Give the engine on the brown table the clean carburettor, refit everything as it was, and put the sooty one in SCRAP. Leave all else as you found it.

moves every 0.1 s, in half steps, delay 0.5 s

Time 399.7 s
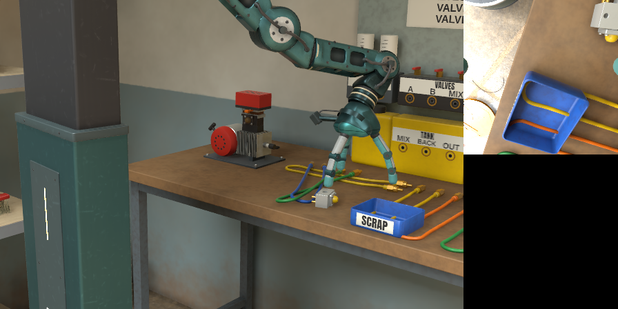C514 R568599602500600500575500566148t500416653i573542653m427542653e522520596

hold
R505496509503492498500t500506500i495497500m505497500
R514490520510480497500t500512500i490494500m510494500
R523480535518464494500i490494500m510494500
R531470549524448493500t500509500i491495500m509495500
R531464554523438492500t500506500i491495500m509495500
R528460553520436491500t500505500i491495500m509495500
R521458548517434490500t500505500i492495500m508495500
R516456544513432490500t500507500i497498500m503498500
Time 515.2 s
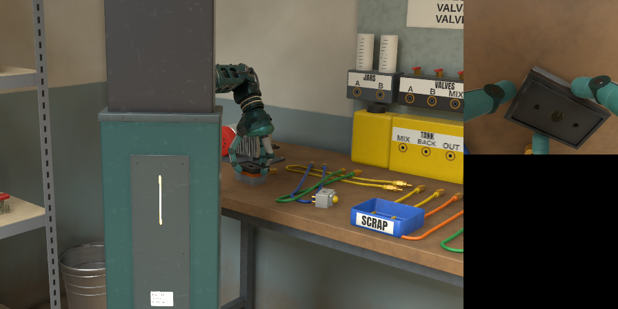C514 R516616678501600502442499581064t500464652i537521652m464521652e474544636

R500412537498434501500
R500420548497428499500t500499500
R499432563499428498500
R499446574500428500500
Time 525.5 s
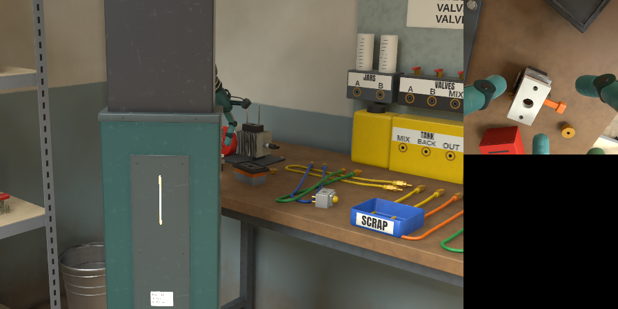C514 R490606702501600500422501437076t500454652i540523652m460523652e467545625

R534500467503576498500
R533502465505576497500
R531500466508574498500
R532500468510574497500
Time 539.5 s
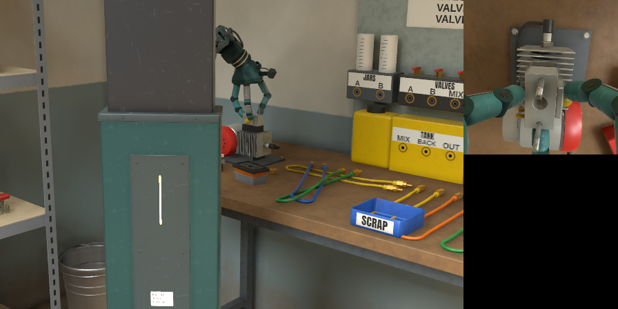C514 R515591740513599500408512462046t500473651i530517652m473516651e477531669

R489458488498498501500t500498500
R475464473499494503500t500499500
R454482448500488504500
R437498430500484504500
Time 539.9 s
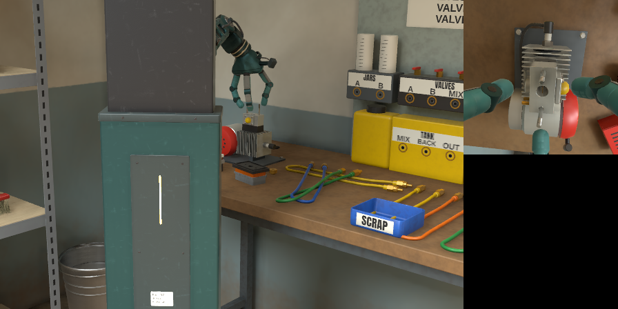C514 R515582740513599500408512462066t500460652i537521652m465520652e477531669

R428512419499478505500
R428522419498476508500
R431540424498476508500
R438558432498474508500
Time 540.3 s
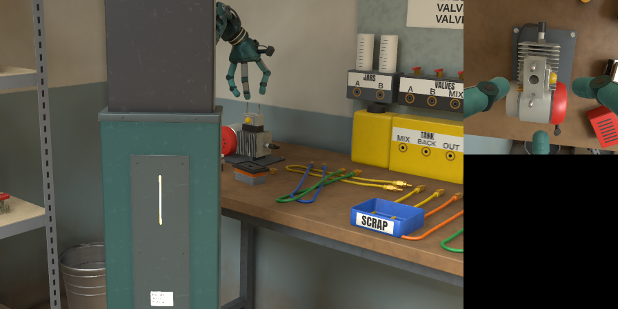C514 R511574736512599500409511459068t500457652i537521652m464521652e476532667

R449578444498474508500
R461590456497476506500
R470598469497478506500
R482596480499482505500
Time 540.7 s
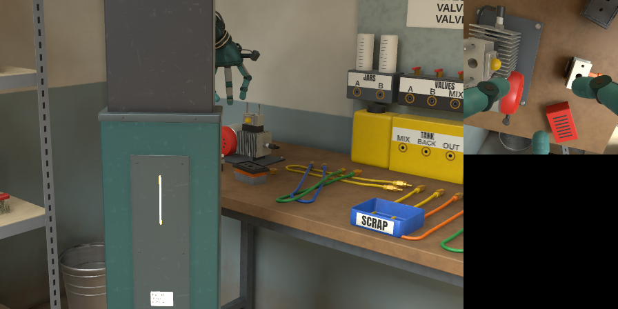C514 R496577720507600502416507446068t500457652i537521652m464521652e470541649

R492580491500490504500
R498556497
R500528500
R500508500500500500500
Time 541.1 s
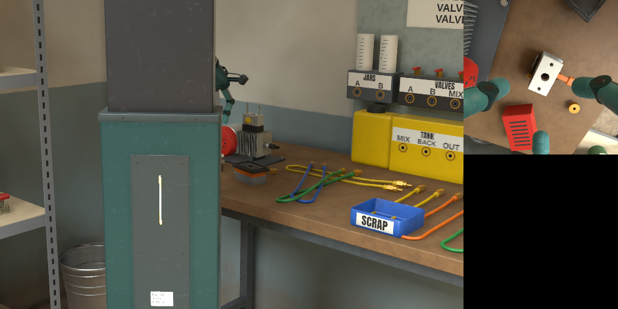C514 R486594708503600500427502431068t500457652i537521652m464521652e468544632

hold
hold
R500516500t500503500i498499500m503499500
R500532500t500508500i493496500m507496500
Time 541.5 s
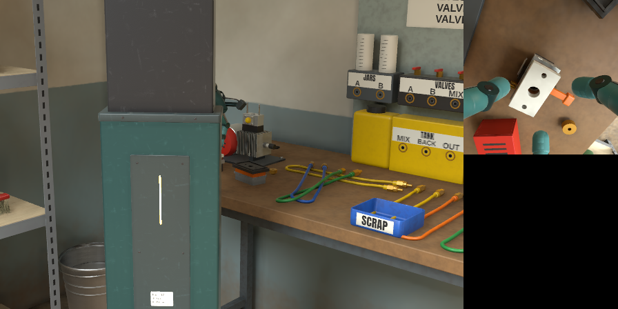C514 R484609706500600500432500427068t500457652i537521652m464521652e467545628

R500542500t500512500i490494500m510494500
R500538500i491495500
R499524498t500503499i496498499m504498499
Rt500504498i494497498m506496498
R502502499500498500500t500506498i494496498m507496498
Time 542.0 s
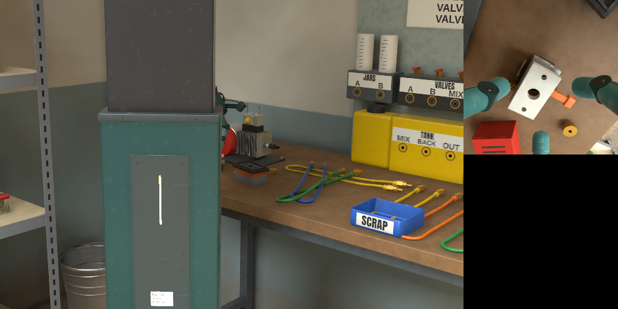C514 R484610706500600500432500427068t500458652i537521652m464521652e467545628

R502502499t500509498i493496498m508495498
R500502500500500500500t500510498i493496498m508495498
Rt500511497i493495498
Rt500512496i492495497m507495497
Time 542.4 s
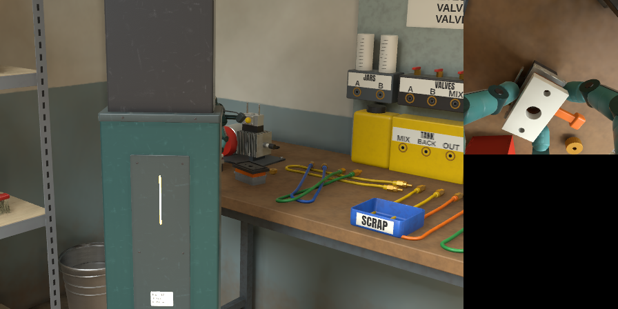C514 R484617706500600500432500427049t500467653i528516652m472516652e467545630

Rt500513496i492494497m507495497
Ri493494497m507495497
Ri494494498m506495498
Ri495494498m506494497
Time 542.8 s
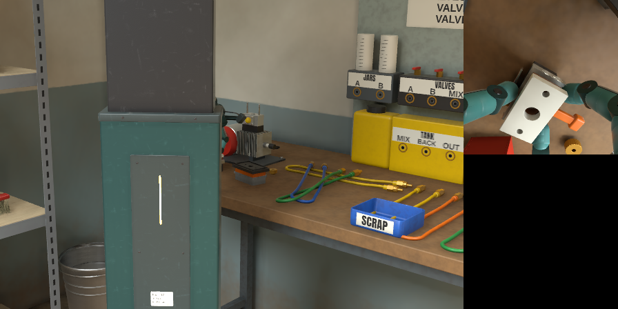C514 R484618706500600500433500426045t500466652i526515651m475514651e467545629

Ri495494498m506494497
R500498500i495494497m505494497
R500490500i495493498m505494498
R501474502i496493498m504493498
